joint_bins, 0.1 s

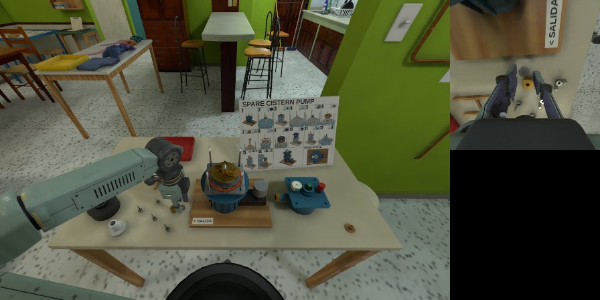R joints -90 103 95 130 83 78 -124, 558 157 39, 0 0 -100, -100 9 0, 31. Torso joints 619. Base. Head 0 43. Camera 239 0 594, 73 0 -68, 0 -100 0

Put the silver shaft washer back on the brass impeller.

128 128 129 128 129 128 128 66 128 128 128 128 128 128
